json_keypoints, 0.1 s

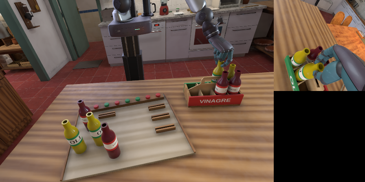R 435 507 204, 0 1 -100, 77 64 1, 15, tips 16 30 124, 24 61 125, 6 61 126, -10 43 56, -22 42 51. Base. Camera 1122 165 559, -81 -11 -58, -5 99 -12
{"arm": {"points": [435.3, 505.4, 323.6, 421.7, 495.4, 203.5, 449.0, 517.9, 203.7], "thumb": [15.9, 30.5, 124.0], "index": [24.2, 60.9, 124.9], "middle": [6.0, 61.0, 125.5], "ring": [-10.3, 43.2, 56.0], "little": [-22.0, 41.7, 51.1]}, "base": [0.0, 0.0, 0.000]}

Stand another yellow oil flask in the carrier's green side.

{"arm": {"points": [435.1, 505.1, 317.5, 427.0, 499.7, 197.4, 443.1, 513.0, 197.6], "thumb": [17.3, 51.6, 116.9], "index": [22.0, 50.1, 121.2], "middle": [5.9, 49.3, 119.7], "ring": [-10.7, 42.7, 55.6], "little": [-21.3, 40.9, 51.7]}}
